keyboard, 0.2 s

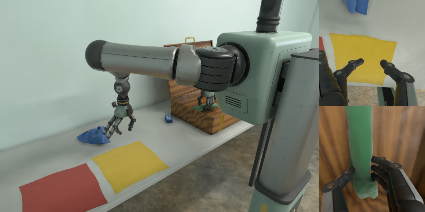R 334 610 1370, -1 100 0, 64 0 -77, 36, tips 0 -50 145, 23 7 147, 0 4 148, -23 2 147. L -167 559 950, 1 100 0, 77 0 64, 39, tips 0 29 145, 23 -102 129, 0 -27 147, -23 -102 129. Base. Camera 684, 1 41 91, 100 -2 0

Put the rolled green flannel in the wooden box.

R> a5 f7 w8 x15
